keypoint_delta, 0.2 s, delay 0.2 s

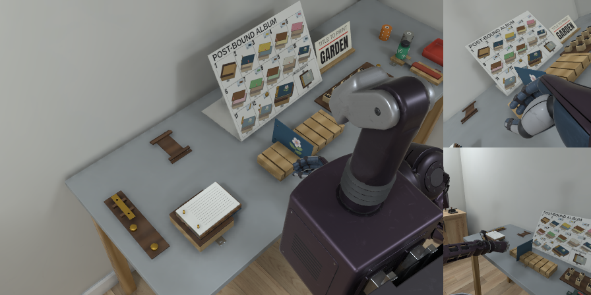R 206 984 747, -93 34 14, 16 5 99, 14, tips 12 26 104, 18 52 105, 3 53 105, -11 53 102, -24 55 92. Base. Camera 1895, 0 77 64, 100 0 0

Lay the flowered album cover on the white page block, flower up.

R544497488510504567535503568t500500500i500500500 B500500500
